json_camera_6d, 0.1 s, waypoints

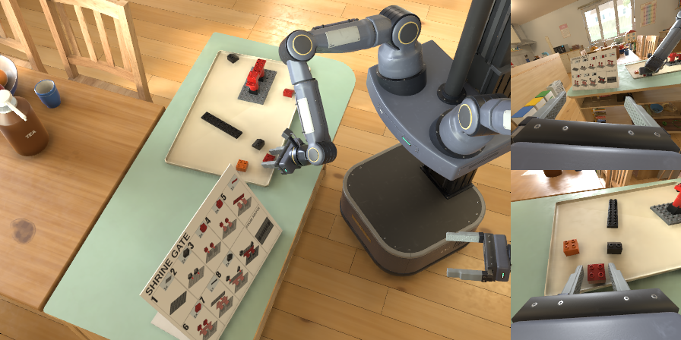R 46 -38 1793, -67 5 74, 46 -76 46, 46. L 464 199 1314, -96 -3 29, 25 -59 77, 110. Base. Camera 2220, -7 -55 -83
{"right": {"position": [0.046, -0.038, 1.793], "rotation": [-0.591, -0.648, -0.481, 0.455, -0.760, 0.464], "gripper": 0.046}, "left": {"position": [0.464, 0.199, 1.314], "rotation": [-0.149, -0.805, -0.574, 0.250, -0.593, 0.766], "gripper": 0.110}, "base": [0.000, 0.000, 0.000]}

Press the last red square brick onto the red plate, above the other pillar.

{"right": {"position": [0.046, -0.038, 1.794], "rotation": [-0.592, -0.648, -0.480, 0.455, -0.760, 0.465], "gripper": 0.046}, "left": {"position": [0.464, 0.198, 1.314], "rotation": [-0.149, -0.806, -0.573, 0.250, -0.591, 0.767], "gripper": 0.110}, "base": [0.000, 0.000, 0.000]}
